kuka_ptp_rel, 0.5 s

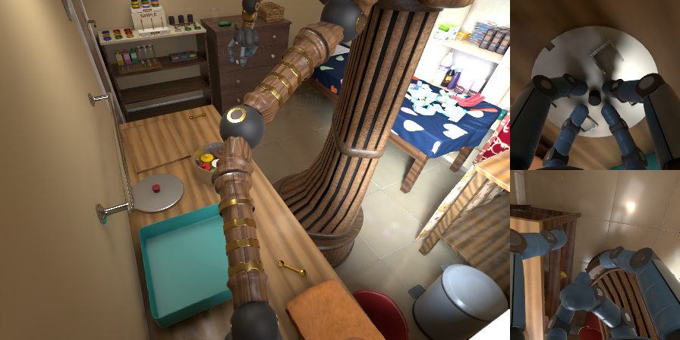R joints 75 108 -116 138 74 -56 -112, 480 -365 220, 14 -1 -99, -99 6 -14, 19, tips 0 -64 179, 23 0 179, 0 -26 113, -22 -1 179. L joints 50 69 95 55 -75 -74 113, 231 973 22, 0 0 -100, 76 65 0, 35, tips 0 27 178, 27 0 179, 0 -27 179, -27 0 179. Torso joints 378. Base. Camera 215 1134 798, 9 -73 -67, -99 -14 1

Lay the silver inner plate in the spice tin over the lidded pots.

R: GRIP(19.1)
L: PTP_REL {A1 -0.23, A2 0.04, A3 0.00, A4 0.50, A5 0.09, A6 -0.15, A7 -0.25}
L: GRIP(28.7)
L: SET_thumb({thumb_x 0.0, thumb_y -4.0, thumb_z 0.0})
L: SET_index({index_x -6.4, index_y 0.0, index_z -0.2})
L: SET_middle({middle_x 0.0, middle_y 6.5, middle_z -0.1})
L: SET_ring({ring_x 5.7, ring_y 0.0, ring_z -0.5})
